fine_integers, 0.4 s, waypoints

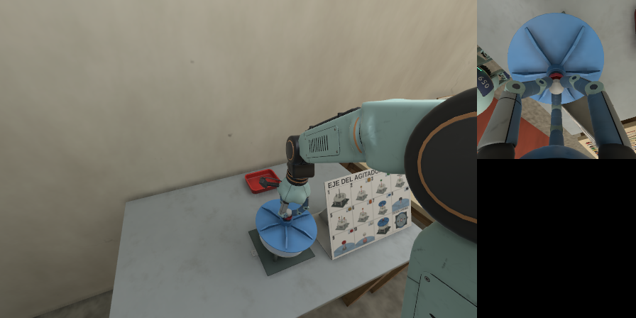R 419 -8 207, 1 0 -100, 67 -75 1, 16, tips 0 -15 145, 13 7 145, -15 9 145. Base. Camera 58 200 721, 79 -9 -61, -12 -99 0
41932,-812,20660,29307,11162,132,1568,0,-1546,14456,1328,704,14482,-1475,851,14498,0,0,0

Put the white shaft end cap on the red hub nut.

41920,-809,21043,29307,11170,114,1816,0,794,13004,-1645,-911,12169,1553,-987,12099,0,-1,0
